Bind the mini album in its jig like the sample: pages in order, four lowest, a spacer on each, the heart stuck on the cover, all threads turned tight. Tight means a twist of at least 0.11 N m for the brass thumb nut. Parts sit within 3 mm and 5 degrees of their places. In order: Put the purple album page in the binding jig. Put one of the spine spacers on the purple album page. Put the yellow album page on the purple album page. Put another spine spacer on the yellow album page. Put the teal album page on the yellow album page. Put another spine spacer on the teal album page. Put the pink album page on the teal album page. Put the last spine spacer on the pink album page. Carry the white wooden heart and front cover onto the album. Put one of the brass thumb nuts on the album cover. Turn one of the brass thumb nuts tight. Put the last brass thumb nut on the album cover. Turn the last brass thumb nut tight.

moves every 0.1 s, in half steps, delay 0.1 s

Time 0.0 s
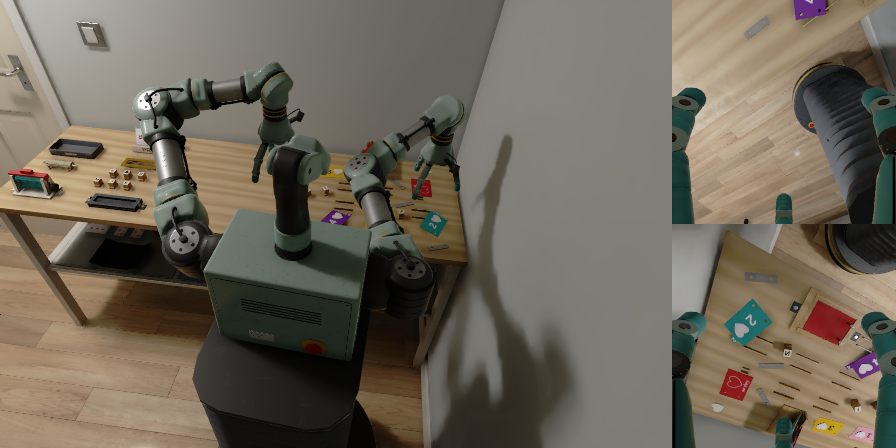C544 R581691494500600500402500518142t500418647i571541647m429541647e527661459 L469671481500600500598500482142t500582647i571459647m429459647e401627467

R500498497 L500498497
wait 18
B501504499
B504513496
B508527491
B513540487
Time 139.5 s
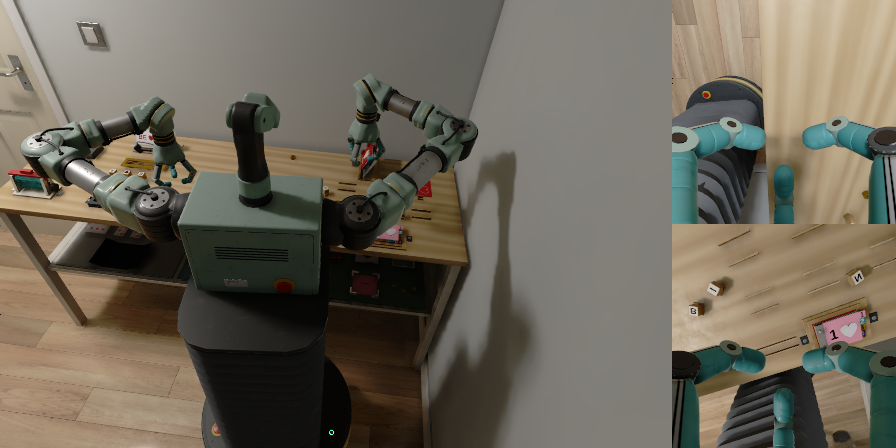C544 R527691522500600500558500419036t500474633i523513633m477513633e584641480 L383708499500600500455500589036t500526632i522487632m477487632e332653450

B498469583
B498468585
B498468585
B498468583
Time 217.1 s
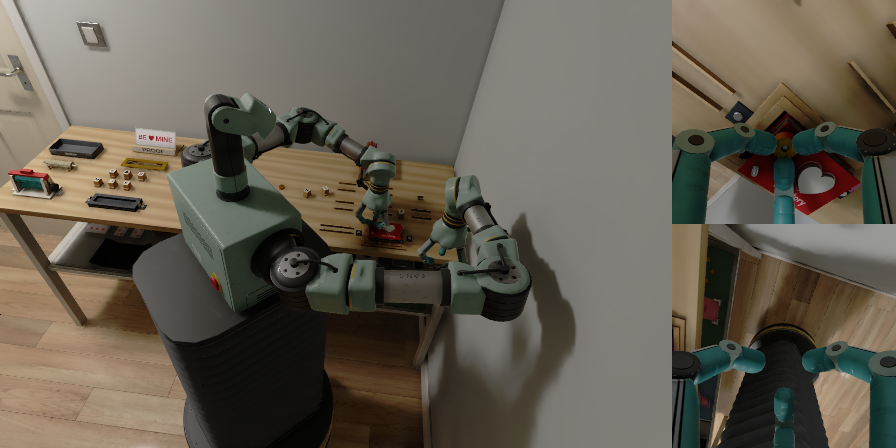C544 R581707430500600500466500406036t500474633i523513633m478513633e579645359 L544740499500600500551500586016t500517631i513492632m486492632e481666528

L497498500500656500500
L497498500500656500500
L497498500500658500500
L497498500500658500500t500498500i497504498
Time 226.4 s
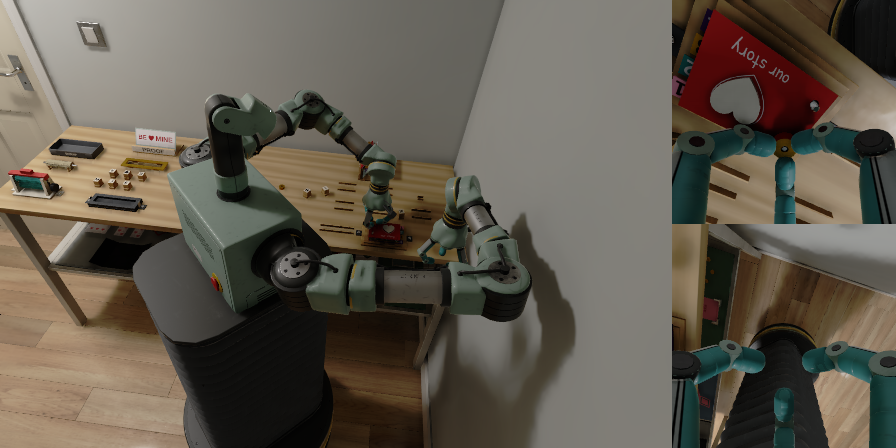C544 R581708430500600500466500406036t500474633i523513633m478513633e579645359 L544740499500600500436500423016t500516633i512490632m485493633e485651525

L496500501500542500500
L496500501500530500500
L496500501500526500500t500487491i487515487m520509484
L496500501500524500500
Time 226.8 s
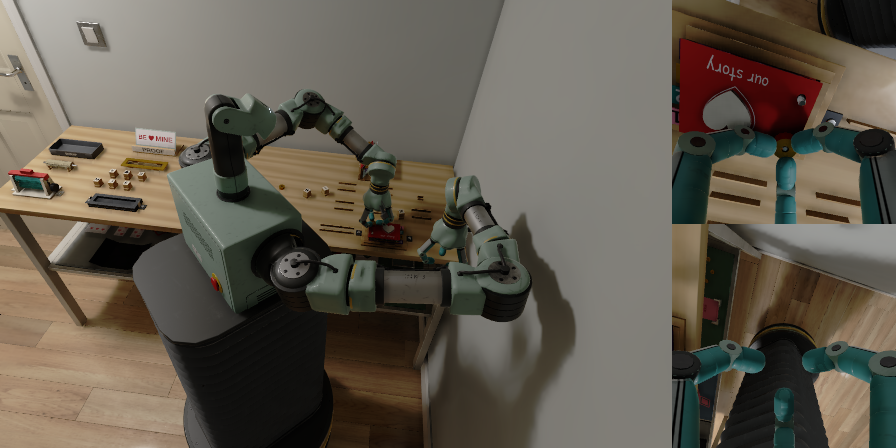C544 R581708430500600500466500406036t500474633i523513633m478513633e579645359 L544740499500600500423500437016t500516633i511490632m485494633e485651525

L496500501500524500500
L496500501500524500500
L497498500500498500500i488516487
hold
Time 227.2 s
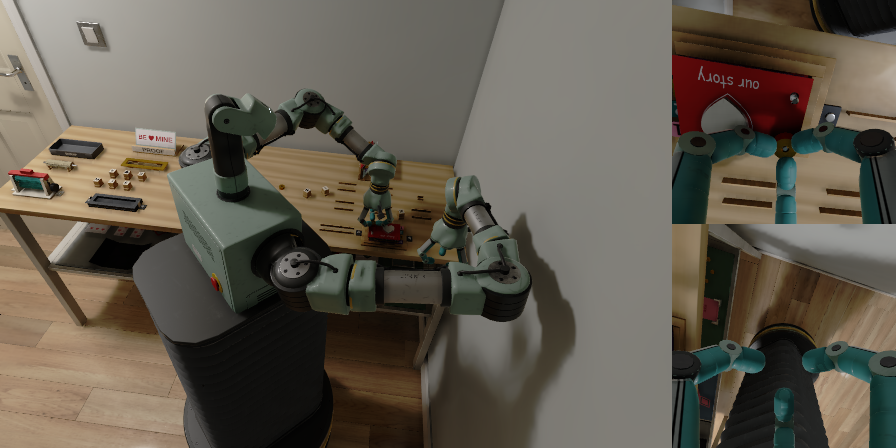C544 R581708430500600500466500406036t500474633i523513633m478513633e579645359 L544740499500600500415500448016t500516633i512491632m485494633e485651525

hold
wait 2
Lt500489493i488511490m516507488
Lt500496498i496505497m507503496
Lt500501500i501500500m499500500
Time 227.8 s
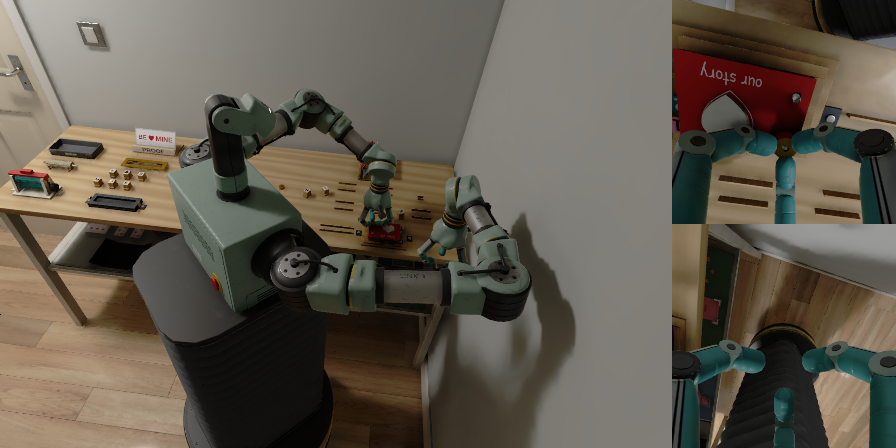C544 R581708430500600500466500406036t500474633i523513633m478513633e579645359 L544740499500600499418499443015t500516633i512491633m485493633e485651525

Lt500502500i502499500m498499500
L497498500t500504500i503498500m497498500
Lt500504500i504498500m497498500
Lm497498500
Lm499499500
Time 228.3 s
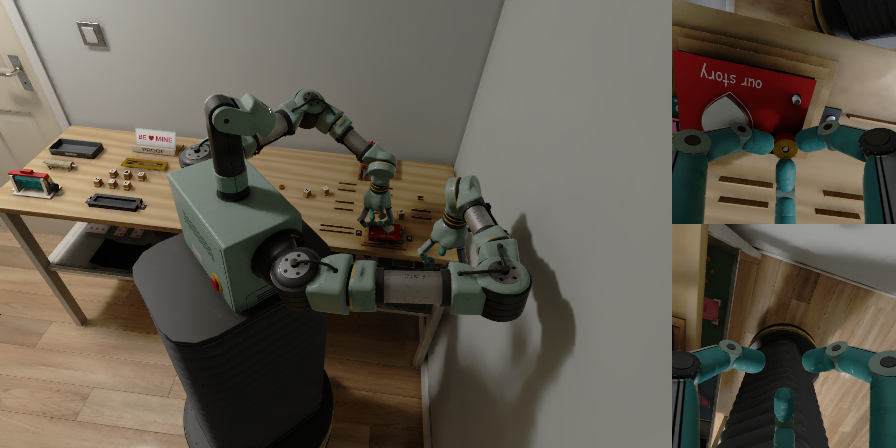C544 R581708430500600500466500406036t500474633i523513633m478513633e579645359 L544740499500600500418500443023t500520633i515490632m483492633e485651525

L496496501500498500500t500502500i503499500m498498500
L497490500500486500500t500502500i504499500m498498500
L497482500500470500500
L497470500500458500500
L496464501500454500500
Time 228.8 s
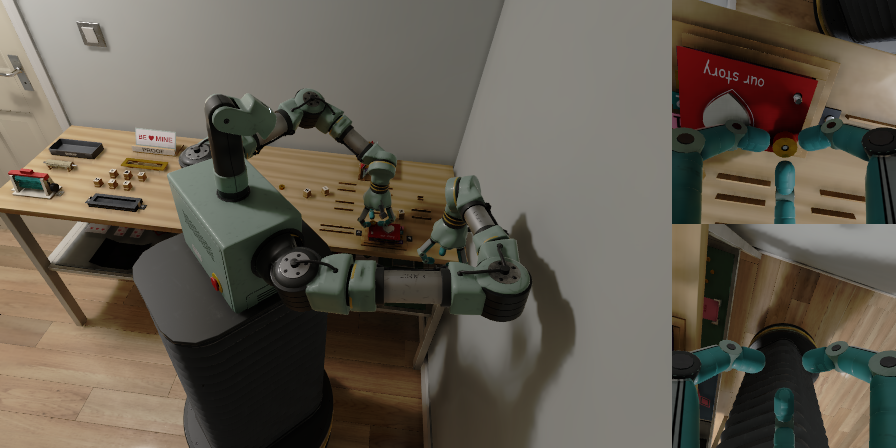C544 R581708430500600500466500406036t500474633i523513633m478513633e579645359 L544739499500600500422499438029t500522633i519489632m480490633e485650525

L497470500499466498500
L497480500
L497492500
L497496500500498500500
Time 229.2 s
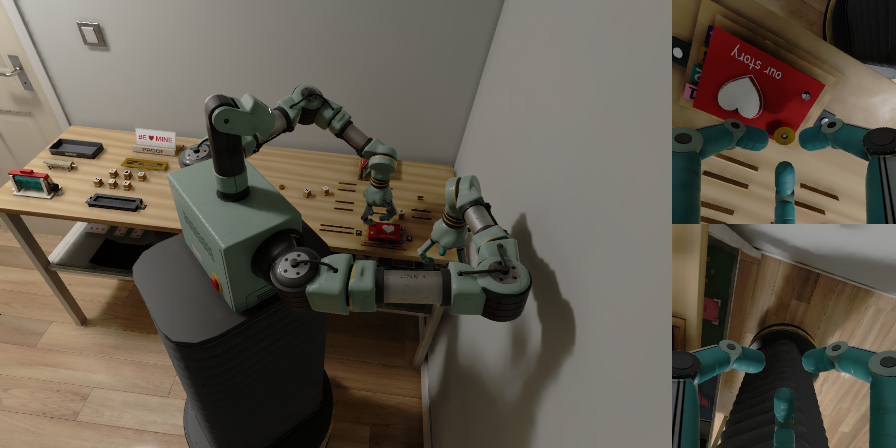C544 R581707430500600500466500406036t500474633i523513633m478513633e579645359 L544735499500600499436500423030t500523633i520488633m480489633e484648525

hold
hold
hold
L470494517500478500500
L440488536500454500500
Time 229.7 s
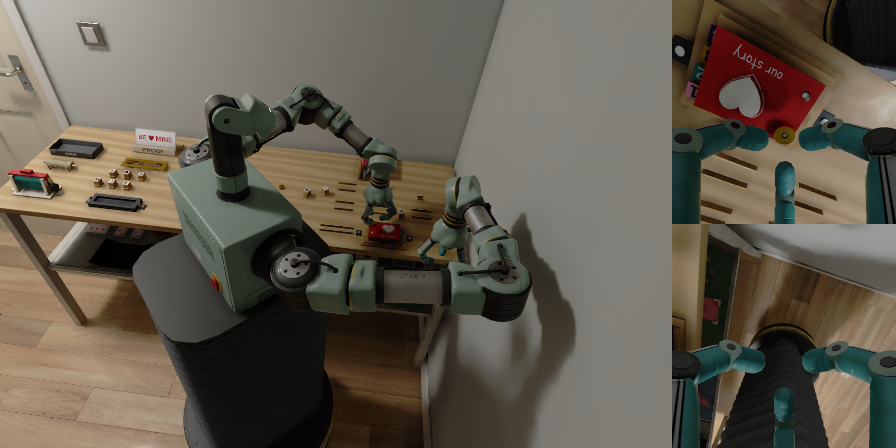C544 R581708430500600500466500406036t500474633i523513633m478513633e579645359 L544734499500600499437499422030t500523633i520488633m480489633e484648525

L402482562500420500500
L378478577500398500500
L364478585500380500500
L359482586501370502500
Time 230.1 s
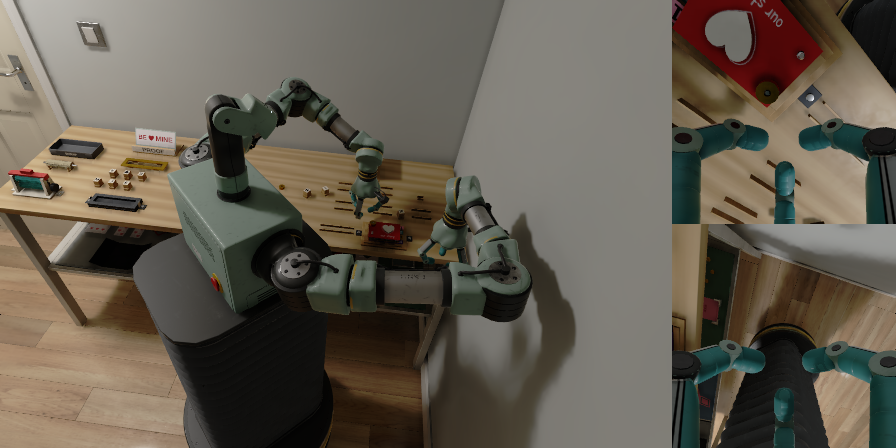C544 R581708430499600500466500406036t500474633i523513633m478513633e579645359 L529732509501600499477500403030t500523633i520488633m480489633e466645537

L359486586501364502500
L362492586501362502500
L365498584500360500500
L369504581500358500500
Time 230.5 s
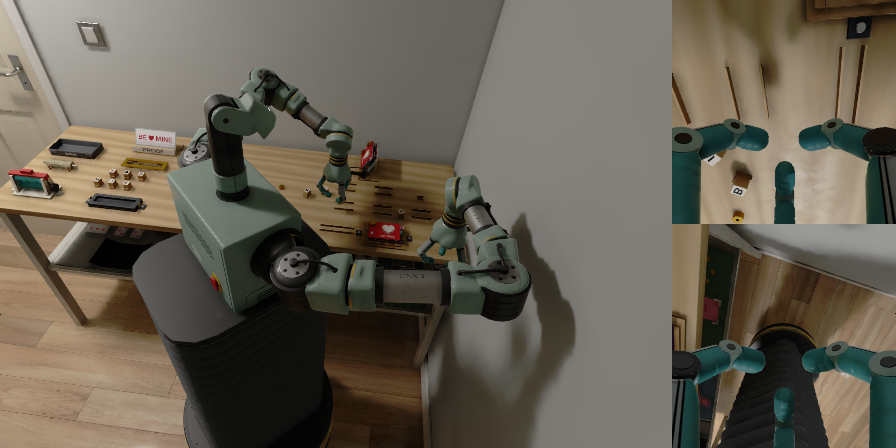C544 R581707430500600500466500406036t500474633i523513633m478513633e579645359 L509730521500600500542500409030t500523633i520488633m480489633e447645545

L371508577500358500500
L374512575498358501500
L378514574498358501500
L382518572498358501500
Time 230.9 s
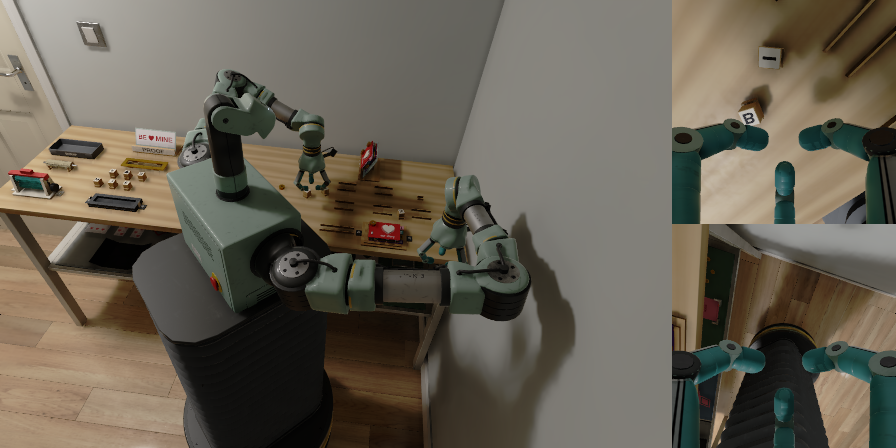C544 R580707430500600500466500406036t500474633i523513633m478513633e579645359 L488732535501600500595499468030t500523633i520488633m480489633e422650549

L384522572501360502500e385528482
L391524568501364502500e400524479
L412530552501388502500
L439532535501418502500
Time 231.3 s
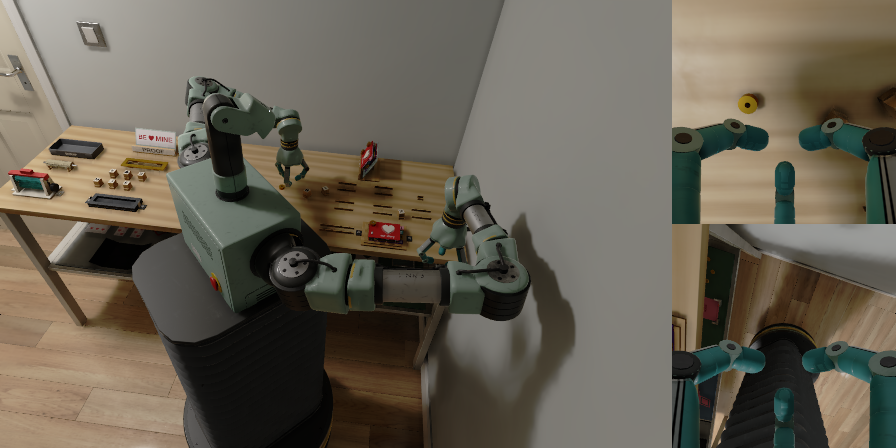C544 R580707430500600500466500406036t500474633i523513633m478513633e579645359 L468735547501600500589500546030t500523633i520488633m480489633e401655546

L467524516501454502500
hold
hold
L500498497
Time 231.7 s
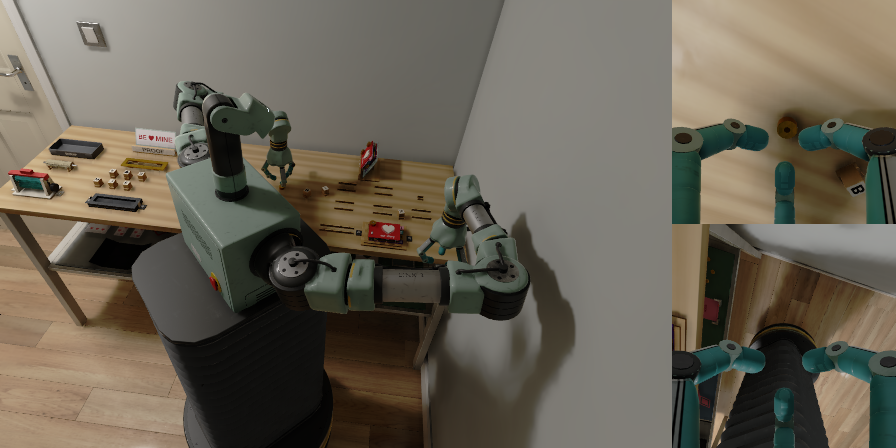C544 R580707430500600500466500406036t500474633i523513633m478513633e579645359 L461740552500600500566500575030t500523633i520488633m480489633e394658544

hold
hold
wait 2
L502496496
hold
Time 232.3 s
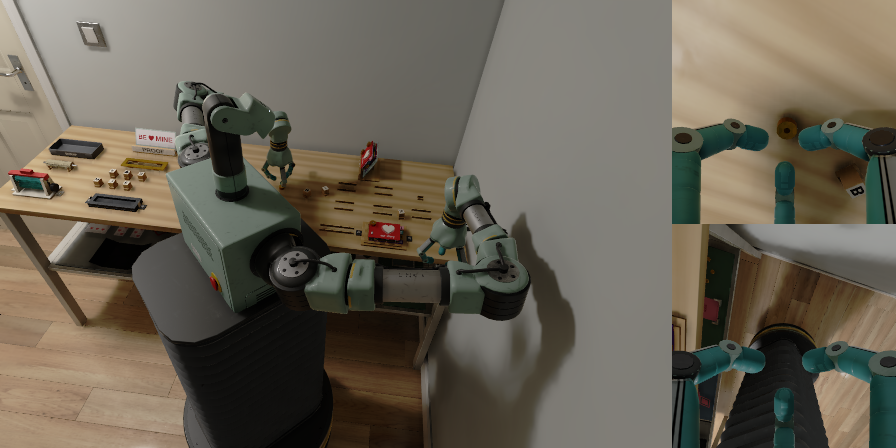C544 R580707430500600500466500406036t500474633i523513633m478513633e579645359 L461740552500600500566500575030t500523633i520488633m480489633e394658544

hold
hold
hold
L500512500
L501528502
